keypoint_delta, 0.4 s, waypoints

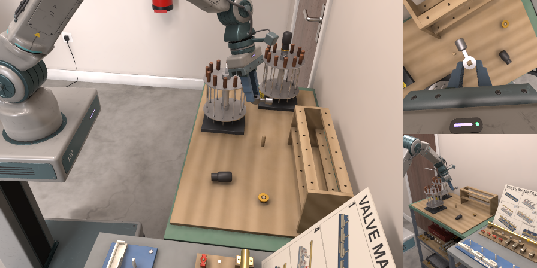R 139 481 789, 25 94 -24, -54 -7 -84, 23. Camera 691, 0 61 79, 100 0 0

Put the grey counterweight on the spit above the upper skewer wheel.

R496476566464498452475502506
